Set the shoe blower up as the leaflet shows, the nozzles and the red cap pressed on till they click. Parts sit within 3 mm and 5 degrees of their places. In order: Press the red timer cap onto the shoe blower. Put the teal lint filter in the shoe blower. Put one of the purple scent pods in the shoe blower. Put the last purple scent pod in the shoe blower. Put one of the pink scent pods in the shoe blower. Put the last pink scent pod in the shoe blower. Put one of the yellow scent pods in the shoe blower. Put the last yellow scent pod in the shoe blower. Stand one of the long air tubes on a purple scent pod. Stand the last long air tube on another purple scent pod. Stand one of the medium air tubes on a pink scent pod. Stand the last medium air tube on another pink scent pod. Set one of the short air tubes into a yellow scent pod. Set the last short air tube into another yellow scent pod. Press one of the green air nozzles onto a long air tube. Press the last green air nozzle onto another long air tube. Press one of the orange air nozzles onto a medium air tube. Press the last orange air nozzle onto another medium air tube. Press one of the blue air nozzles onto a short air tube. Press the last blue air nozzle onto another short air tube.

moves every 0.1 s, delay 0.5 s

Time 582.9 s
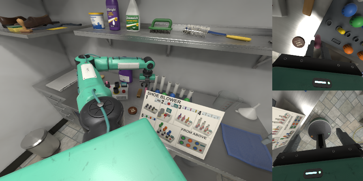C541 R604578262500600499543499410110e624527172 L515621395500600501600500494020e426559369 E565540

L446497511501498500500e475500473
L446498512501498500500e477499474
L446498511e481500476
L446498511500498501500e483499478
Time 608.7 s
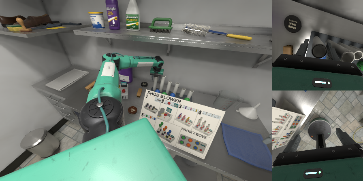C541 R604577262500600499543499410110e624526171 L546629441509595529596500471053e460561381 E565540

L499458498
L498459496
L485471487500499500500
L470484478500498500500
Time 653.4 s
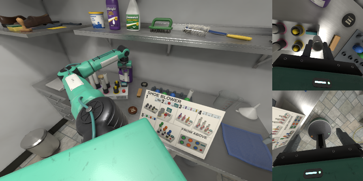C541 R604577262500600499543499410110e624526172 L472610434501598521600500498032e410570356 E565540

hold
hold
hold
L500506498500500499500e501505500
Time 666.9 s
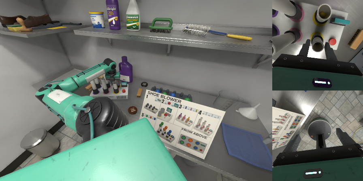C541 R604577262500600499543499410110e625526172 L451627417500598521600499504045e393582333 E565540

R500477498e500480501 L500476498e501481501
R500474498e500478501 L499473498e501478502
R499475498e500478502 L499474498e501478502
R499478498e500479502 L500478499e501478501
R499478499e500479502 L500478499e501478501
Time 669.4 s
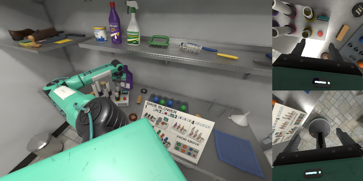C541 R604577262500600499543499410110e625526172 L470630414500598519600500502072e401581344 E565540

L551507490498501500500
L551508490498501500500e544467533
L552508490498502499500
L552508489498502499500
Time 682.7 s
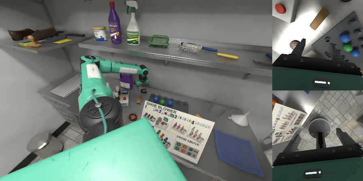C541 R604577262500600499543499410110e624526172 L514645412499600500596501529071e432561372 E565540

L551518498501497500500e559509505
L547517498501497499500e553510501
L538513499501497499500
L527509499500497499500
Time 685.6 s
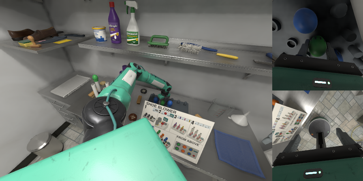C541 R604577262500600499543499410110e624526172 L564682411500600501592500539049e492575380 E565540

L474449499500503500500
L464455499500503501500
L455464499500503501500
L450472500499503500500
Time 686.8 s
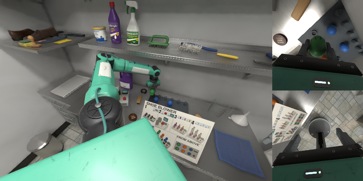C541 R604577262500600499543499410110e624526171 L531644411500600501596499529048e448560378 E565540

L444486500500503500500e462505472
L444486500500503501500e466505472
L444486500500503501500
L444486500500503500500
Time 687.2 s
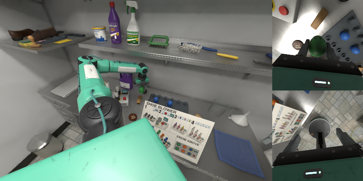C541 R604577262500600499543499410110e624526172 L507638412500600501597500524048e427561369 E565540

L444486500500503500500
L444485500500503500500e476503471
L444485500500503500500e479504472
L444486500500503501500e481500473
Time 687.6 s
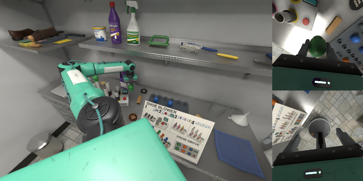C541 R604577262500600499543499410110e625526172 L483633412500600501598500520048e410564356 E565540

L444486500500503501500e484497476
L444486500500503500500e485497476
L444486500500503500500e488497479
L444486500501503501500e490498481
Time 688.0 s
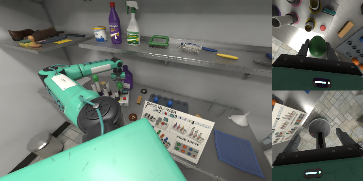C541 R604577262500600499543499410110e625526172 L459628412500600501599500515048e397565343 E565540

L445486501501503501500
L448488500500503500500
L458489500500503500500
L469492499
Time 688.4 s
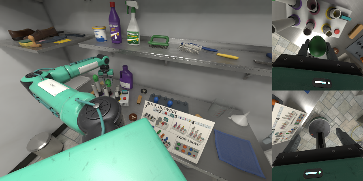C541 R604576262500600499543499410110e625526172 L436622413500600501599500511048e390564331 E565540

L484495499500501501500
hold
hold
hold
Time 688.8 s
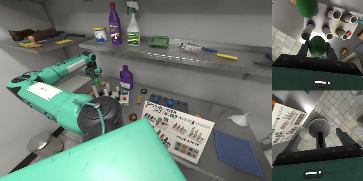C541 R604577262500600499543499410110e625527172 L412617413500600501600500506048e386563324 E565540

L499507499
L499515500
L500517500
L500515499
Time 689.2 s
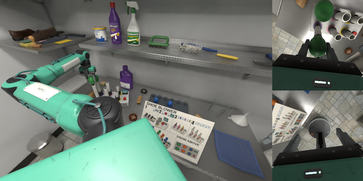C541 R605577262500600499543499410110e625527172 L404615413500600501600500504048e385562322 E565540

L500514498
L499513498e501509501
L499514498
L499516499
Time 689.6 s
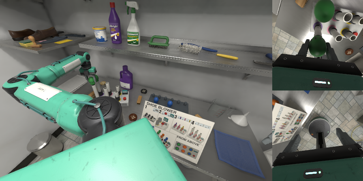C541 R604577262500600499543499410110e625527172 L404620414500600501600500504048e385563323 E565540

L499513499
hold
L498513500
hold
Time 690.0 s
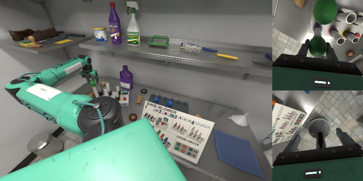C541 R604577263500600499543499410110e625527172 L404624414500600501600500504048e385565323 E565540

L498512500
L499506500
L499500500499500499514
L499499499
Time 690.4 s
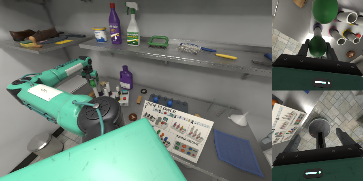C540 R604577263499600499543500410110e624527174 L404625415499600502600501504048e385566324 E565540

hold
L500497497501500500500
L500494497
L500481498
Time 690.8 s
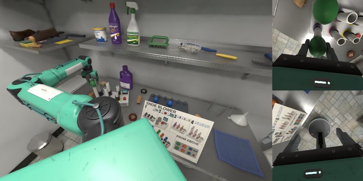C540 R604577263500600499543500410110e624527173 L404625415499600501600501504048e385565324 E565540

L499467499
L499458499500498500500
L503457498501495501509
L520467493501493501500e500493500
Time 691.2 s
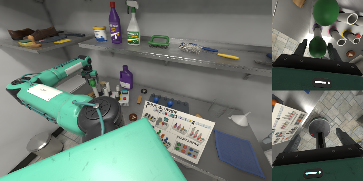C541 R604577262500600499543499410110e625526171 L404625414500600501600500504062e386565322 E565540

L539479488501493501500
L550491485502494500500
L553499484501494500500
L553505484501493500500
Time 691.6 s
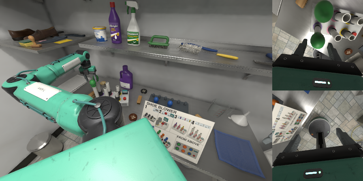C541 R604577262500600499543499410110e625526172 L404613414500600501600500505062e385561322 E565540

L553507485501493501500e506504514
L553508484501494500500
L552508484501494500500
L552507484501493500500
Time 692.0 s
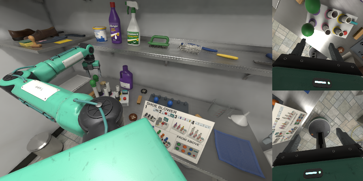C541 R605577262500600499543499410110e625526172 L418604410498600503599501515071e385558323 E565540

L553507484501493500500e515502526
L553508484501494500500e517503528
L552508484502494501500e521502531
L552507484502494501500e524500533
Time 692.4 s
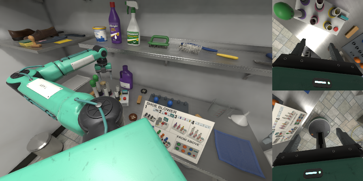C541 R604577263500600499543499410110e625526172 L441606404496600505597502525071e388559328 E565540

L552507484501493500500e528500534
L553507484501493500500e532500536
L552507484501494500500
L552507484501494500500
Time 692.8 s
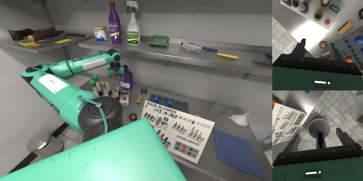C541 R604577262500600499543499410110e625526172 L464610399495600507594502534071e393559338 E565540

L552507484502493501500
L552507484502493501500
L552507484502494500500
L552508484501494500500
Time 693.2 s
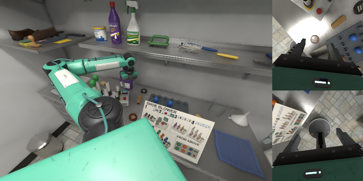C541 R604577262500600499543499410110e625526172 L487613393493599508590503543071e405559352 E565540

L552508484501493500500
L552509484502493500500
L550512485502494501500
L548519486502494501500e557503515
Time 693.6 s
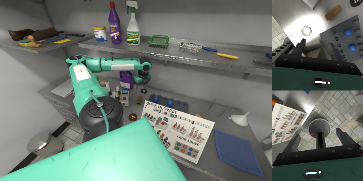C541 R604577262500600499543499410110e624526172 L510617387491599510585503552071e423558367 E565540

L545526486502494500500e554506509
L540532487502494500500e549509506
L534540488501493500500
L530543491502493500500
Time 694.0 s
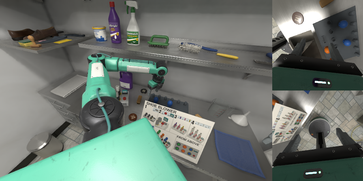C541 R604577262500600499543499410110e624526172 L532621381489599511580502560071e445560377 E565540

L527546491502494500500
L522547492502494500500
L518545493501494500500e533520494
L513536494501494500500e528516494
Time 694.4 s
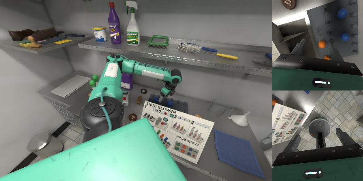C541 R604577262500600499543499410110e624526172 L552632375487598512574502568071e468563382 E565540

L508526496502494500500e520513495
L503514497e511508497
hold
hold
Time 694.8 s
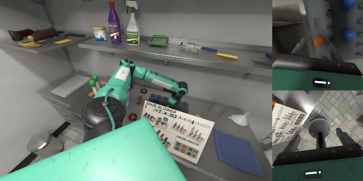C541 R604577262500600499543499410110e624526172 L564652372485598513567501575071e485571381 E565540

L499498499
L500500499
L501509500500499500500
L502519501
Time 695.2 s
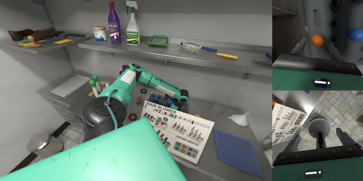C541 R603577262500600499543499410110e623526172 L568664371483598513561500580071e493576379 E565540

L501528500
L500531499
L499527499
L499518499
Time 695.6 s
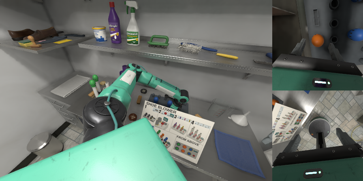C541 R603577262500600499543499410110e624526172 L569664371483598513561499579071e493576379 E565540

L499509498
hold
hold
hold
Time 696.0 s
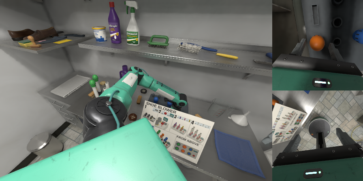C541 R603577262500600499543499410110e624526172 L569676372483598513560500580071e496582378 E565540

L500499499500500499460
L500499499500500499460
L499498499501500500460
L499498499501500500460e504497500
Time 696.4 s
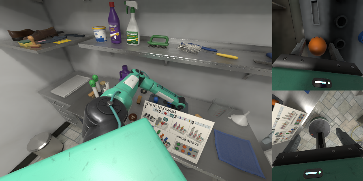C541 R603577262500600499543499410110e624526172 L569681372483598513560500580071e497584377 E565540

L500499498500500500490
L500498499500500500490
L499489499500502500490
L499473499500505500500
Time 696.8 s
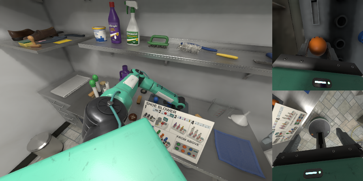C541 R603577262500600499543499410110e624526172 L569681372484598513560499580049e497584377 E565540

L498458500500506500500
L495447501500507500500
L488444504500507501500e481476507
L481446508500507501500e474475507
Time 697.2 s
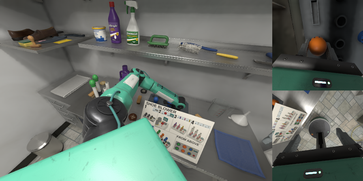C541 R603577262500600499543499410110e624526172 L569681372484598514560499580048e497583377 E565540

L472453512500508500500e465477506
L464461515500508500500
L457469519500507501500
L452478521500507501500
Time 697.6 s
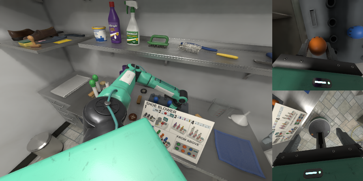C541 R603577262500600499543499410110e624526172 L568662372485598515568499574048e491577380 E565540

L450485521500507500500
L449489522500507500500
L449490522500507500500
L448491522500507500500
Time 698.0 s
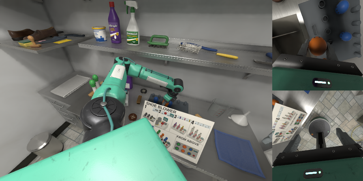C541 R603577262500600499543499410110e624526172 L555643378487598517576499565048e475567382 E565540

L448491522500507501500
L449490523500507501500
L449490522500507500500
L449490522500507500500e457495476
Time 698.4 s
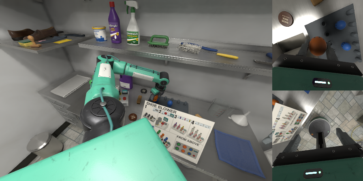C541 R604577262500600499543499410110e624526172 L533638388489598518582499557048e452563379 E565540

L449490522501508500500e462498475
L449490522501508500500
L448490522500507500500
L448490523500507500500
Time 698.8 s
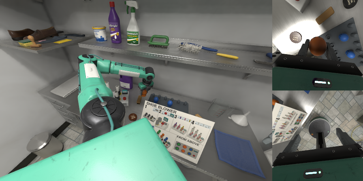C541 R604577262500600499543499410110e624526172 L511634398490598519588500548048e431559371 E565540

L449490523501507500500
L449491522501507500500e478498477
L449491522501507500500e482501480
L449492522500507500500
